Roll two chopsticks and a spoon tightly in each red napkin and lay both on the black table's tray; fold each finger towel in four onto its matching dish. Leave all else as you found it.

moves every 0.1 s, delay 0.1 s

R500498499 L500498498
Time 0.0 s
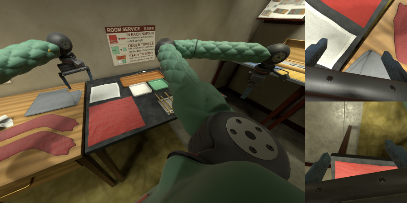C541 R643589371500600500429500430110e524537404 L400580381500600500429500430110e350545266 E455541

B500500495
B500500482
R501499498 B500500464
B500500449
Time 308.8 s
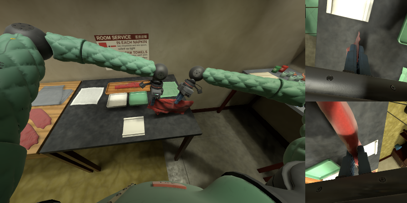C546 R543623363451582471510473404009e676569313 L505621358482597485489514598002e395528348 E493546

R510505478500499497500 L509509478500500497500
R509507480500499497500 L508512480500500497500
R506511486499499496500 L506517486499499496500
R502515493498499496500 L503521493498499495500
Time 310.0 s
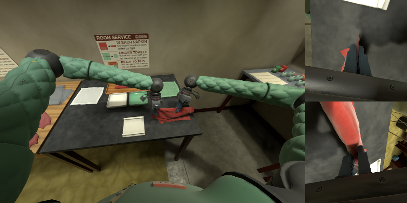C546 R547640361466585459510460409009e672574317 L509644356498596473490527596002e393548349 E493546

R498506510495500498500 L498508509494500498500
R499504506496500499500 L499504506497500499500
R498500502 L499501502
R499499500 L499499500500500500500
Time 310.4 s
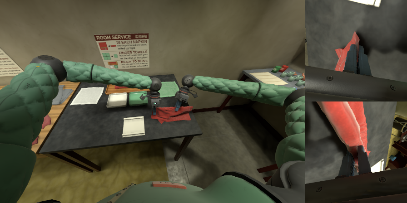C546 R547643365468582453510453412009e668576321 L509648360500594466490534593002e393554349 E493546

hold
hold
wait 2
R498498499 L499499499
R498498499 L498499499
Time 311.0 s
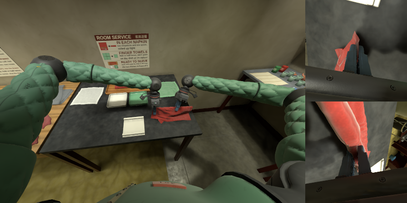C546 R547643365468582453510453412009e668576321 L508648360500594466490534593002e393554349 E493546

R498499499
L499499499
hold
hold
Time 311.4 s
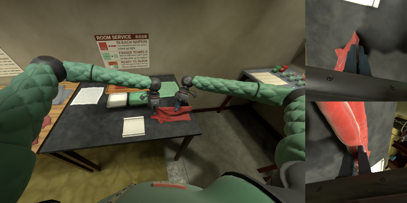C546 R547644365468582453510453412009e668577322 L508648360500594466490534593002e392554349 E493546

hold
R499499501499500499500 L499500500498500499500
R499501502498500499500 L499501501497500499500
R498504504497499499500 L499503503495499499500
R498506505496499499500 L499504504494499498500
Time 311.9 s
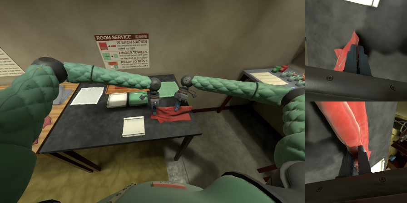C546 R546644366468581451509451413009e667577323 L508649361501593463490537592002e392556349 E493546

R498507507495499498500 L498506505493499498500
R498508507495500498500 L498507506492500497500e506518501
R499508506496500498500 L499506506492500497500e506516501
R499507505496499498500 L499505505493499498500
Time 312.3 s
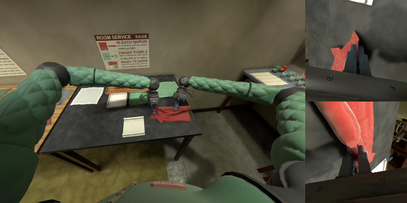C546 R546648369470578445509445417009e663579326 L508652363504588453491547588002e393561349 E493546

R499505504497499498500 L499504503495499499500
R499503503498500499500 L499502502497500499500
L499500500498500499500
R499499499499500500500
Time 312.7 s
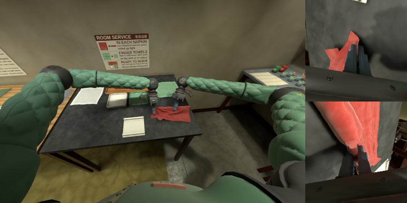C546 R546651371472576442509442419009e660581329 L508654365506585447491553584002e393565348 E493546

hold
hold
hold
hold
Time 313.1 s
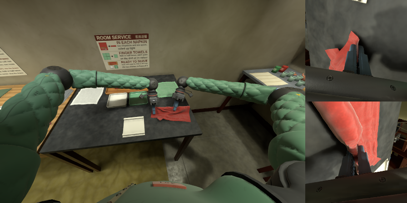C546 R546651371472576441509441420009e660581329 L508654365506585447491553584002e393566348 E493546

R500499499500500500517 L499499499500500500520
hold
hold
R499498499
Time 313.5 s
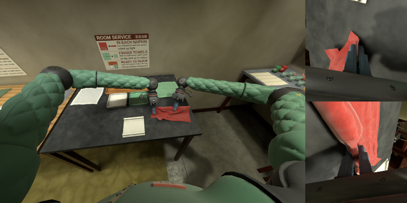C546 R546651371472576441509441420022e660581329 L508654365506584447491553584013e393566348 E493546

hold
hold
hold
R500496501501500500500 L497497500501500500500
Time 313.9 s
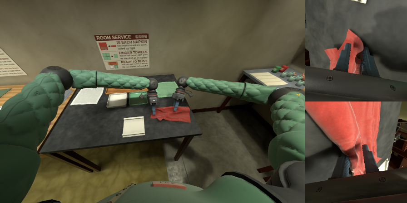C546 R546651371472576441509441420026e660581329 L508654365506584447491554584022e393566348 E493546

R502492504 L494495501
R503487507502499499500 L490492502502500501500
R505484509503499499500e496493506 L488490502503500501500
R506481509505499498500e499490504 L488487503504501501500
